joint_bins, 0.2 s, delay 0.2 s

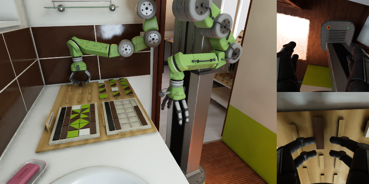R joints 20 -13 72 43 134 129 -56, 482 -344 37, -1 1 -100, -98 18 1, 31, tips 18 -24 131, 18 23 130, -18 23 130, -18 -23 131. L joints 2 -62 8 148 142 115 -131, 126 199 6, 0 0 -100, 0 -100 0, 126, tips 18 74 147, 18 -74 147, -18 -74 147, -18 74 147. Torso joints 730. Base. Camera 582 801 456, -37 -83 -41, -91 41 -2

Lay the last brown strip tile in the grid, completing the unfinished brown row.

128 129 128 128 128 128 128 61 128 128 128 128 128 128 128 128 128 128 128 128 126 128 128 128 128 129 129 255 128 128 128 128 128 128 128 128 128 128 128 128 128 128 128 128
